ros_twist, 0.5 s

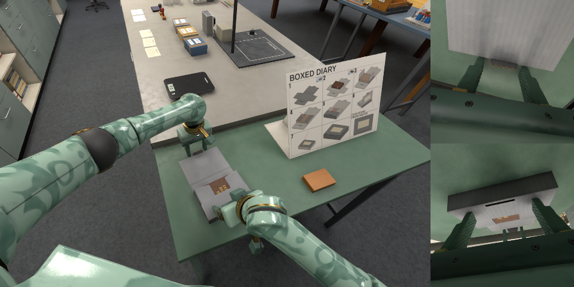R 367 41 44, 43 39 -82, -68 74 0, 90. L 549 208 12, 0 0 -100, -67 74 0, 56. Base. Camera 112 20 610, 62 17 -76, 26 -97 0

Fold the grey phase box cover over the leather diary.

right_twist: {linear: {x: 0.000, y: 0.000, z: 0.000}, angular: {x: 0.00, y: 0.00, z: 0.00}}
right_gripper: {position: 0.090}
left_twist: {linear: {x: 0.002, y: 0.004, z: 0.007}, angular: {x: 0.00, y: 0.00, z: 0.00}}
left_gripper: {position: 0.056}
cmd_vel: {linear: {x: 0.000, y: 0.000}, angular: {z: 0.000}}
